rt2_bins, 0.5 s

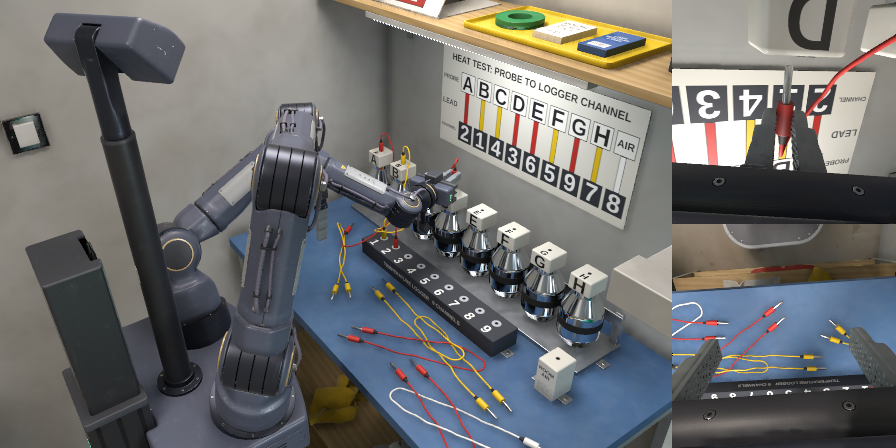R 307 32 346, 0 0 -100, 0 100 0, 110. L 785 105 264, 96 29 -3, -29 96 0, 13. Base. Camera -215 -931 1030, 44 72 -54, 83 -55 -5

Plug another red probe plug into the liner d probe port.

0 128 128 128 128 128 128 0 128 128 124 128 128 128 255 128 128 128
